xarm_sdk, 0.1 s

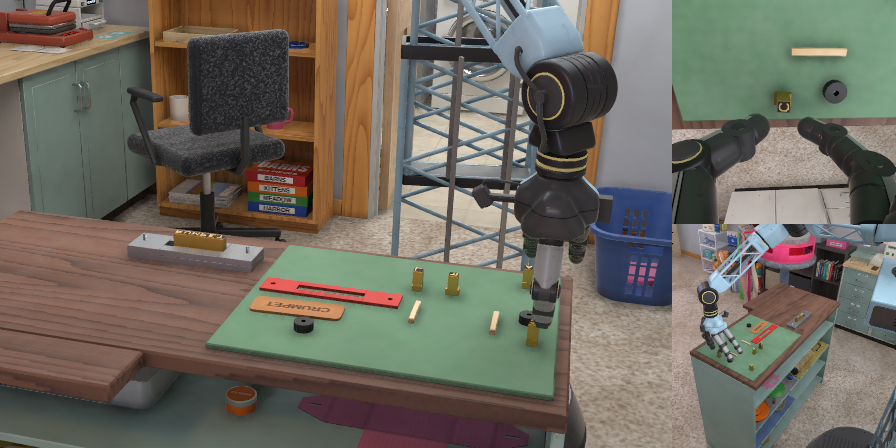R 791 44 872, -6 2 -100, -98 21 6, 26, tips 0 -26 175, 30 125 157, 0 23 178, -30 125 157. Camera 1850 -148 1359, -93 -7 -35, -9 100 3
arm.set_servo_cartesian([791.0, 43.7, 871.9, 176.5, 0.2, -102.0])
arm.set_gripper_position(144)
arm.move_thumb(0.0, -25.9, 175.3)
arm.move_index(30.3, 124.7, 156.7)
arm.move_middle(0.0, 23.3, 178.1)
arm.move_ring(-30.3, 124.8, 156.8)

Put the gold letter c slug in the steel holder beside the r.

arm.set_servo_cartesian([789.1, 38.3, 861.7, 176.5, 0.3, -102.1])
arm.set_gripper_position(121)
arm.move_thumb(0.0, -23.9, 176.3)
arm.move_index(30.3, 125.5, 156.4)
arm.move_middle(0.0, 19.3, 178.1)
arm.move_ring(-30.3, 125.0, 157.2)
